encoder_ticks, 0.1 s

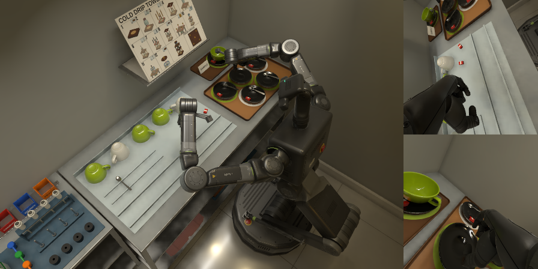R joints 125 32 -119 78 -104 107 -55, 605 -337 88, 0 -15 -99, 5 -99 15, 24, tips 16 19 106, 17 74 107, 6 43 74, -10 40 66, -21 39 60. L joints 118 56 -81 102 97 -96 -23, 494 287 156, 1 49 -87, -39 80 44, 13, tips 17 -27 107, 17 -67 108, 6 -43 74, -10 -40 66, -21 -39 60. Torso joints 150. Base. Camera -78 857 1284, 37 -45 -81, -77 -63 0
3469,2409,699,2939,861,3265,1417,24,16,19,106,17,74,107,6,43,74,-10,40,66,-21,39,60,3388,2686,1131,3214,3147,957,1789,13,17,-27,107,17,-67,108,6,-43,74,-10,-40,66,-21,-39,60,150,0,0,2048

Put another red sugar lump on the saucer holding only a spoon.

3473,2352,705,2956,913,3263,1458,25,16,20,106,17,74,107,6,43,73,-10,40,66,-21,39,60,3397,2688,1115,3215,3150,966,1788,13,17,-27,106,17,-67,108,6,-43,74,-10,-40,66,-21,-39,60,151,0,0,2048
